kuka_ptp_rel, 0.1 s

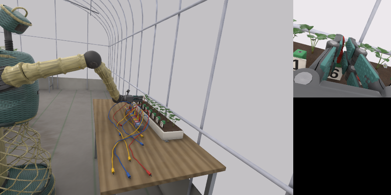R joints 112 9 35 88 9 67 141, 1028 -30 149, 100 -5 0, -5 -100 0, 11. Torso joints 565. Base. Camera 486 -1358 498, 40 89 -23, 92 -39 10

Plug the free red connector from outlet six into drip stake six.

PTP_REL {A1 -0.03, A2 -0.01, A3 0.00, A4 -0.05, A5 0.00, A6 -0.03, A7 0.00}
GRIP(24.5)
